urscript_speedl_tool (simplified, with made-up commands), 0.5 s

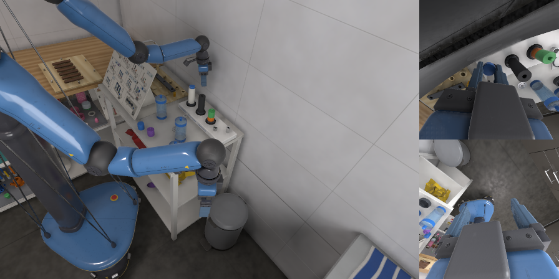R 54 691 400, 0 100 0, 4 0 -100, 94. L 48 763 1169, 13 99 1, 7 0 -100, 28. Base. Camera 931, 8 72 69, 99 -11 0

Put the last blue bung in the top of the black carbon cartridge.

right: speedl(in_tool([0.000, 0.000, 0.000, 0.00, 0.00, 0.00]), a=5)
right: rq_move(0)
left: speedl(in_tool([-0.014, 0.165, -0.036, -0.01, 0.01, 0.08]), a=5)
left: rq_move(208)
set_base([0.000, 0.000, 0.000])
